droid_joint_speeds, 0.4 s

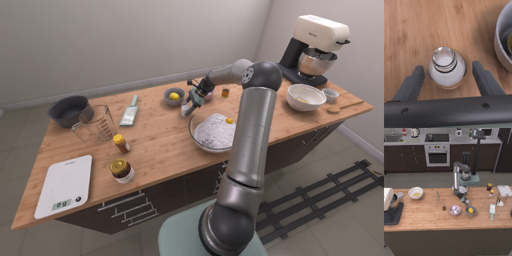R joints 40 47 31 85 19 61 -111, 615 -57 41, 7 64 -76, 99 -10 0, 70. Torso joints 513. Base. Camera 6 124 611, 62 -22 -76, -34 -94 0

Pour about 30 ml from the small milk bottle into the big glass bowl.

[-0.01, 0.00, 0.00, 0.00, 0.00, 0.00, 0.00, 0.76, 0.000, 0.000, 0.000, 0.000]
